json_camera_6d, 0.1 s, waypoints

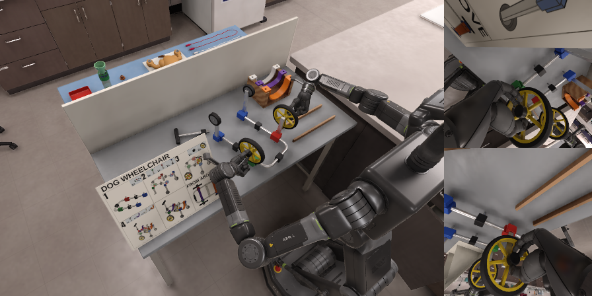R 333 -168 1401, -67 59 -44, 17 71 69, 24, tips 14 25 125, 24 66 125, 6 62 125, -10 43 56, -22 42 51. L 107 31 1244, 66 -59 46, 8 -55 -83, 36, tips 14 -21 124, 24 -72 125, 7 -72 126, -10 -40 66, -21 -39 59. Base. Camera 1179, 3 -59 -81
{"right": {"position": [0.333, -0.168, 1.401], "rotation": [-0.720, -0.389, 0.574, 0.167, 0.706, 0.688], "gripper": 0.024, "thumb": [0.014, 0.025, 0.125], "index": [0.024, 0.066, 0.125], "middle": [0.006, 0.062, 0.125], "ring": [-0.010, 0.043, 0.056], "little": [-0.022, 0.042, 0.051]}, "left": {"position": [0.107, 0.031, 1.244], "rotation": [-0.743, -0.586, 0.323, 0.076, -0.554, -0.829], "gripper": 0.036, "thumb": [0.014, -0.021, 0.124], "index": [0.024, -0.072, 0.125], "middle": [0.007, -0.072, 0.126], "ring": [-0.010, -0.040, 0.066], "little": [-0.021, -0.039, 0.059]}, "base": [0.000, 0.000, 0.000]}

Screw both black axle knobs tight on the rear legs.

{"right": {"position": [0.332, -0.167, 1.400], "rotation": [-0.727, -0.389, 0.565, 0.156, 0.708, 0.688], "gripper": 0.030, "thumb": [0.015, 0.021, 0.125], "index": [0.024, 0.070, 0.125], "middle": [0.006, 0.068, 0.125], "ring": [-0.010, 0.042, 0.057], "little": [-0.021, 0.042, 0.051]}, "left": {"position": [0.108, 0.031, 1.244], "rotation": [-0.741, -0.593, 0.314, 0.085, -0.548, -0.832], "gripper": 0.036, "thumb": [0.015, -0.022, 0.124], "index": [0.024, -0.071, 0.125], "middle": [0.007, -0.073, 0.126], "ring": [-0.010, -0.041, 0.065], "little": [-0.021, -0.039, 0.060]}, "base": [0.000, 0.000, 0.000]}
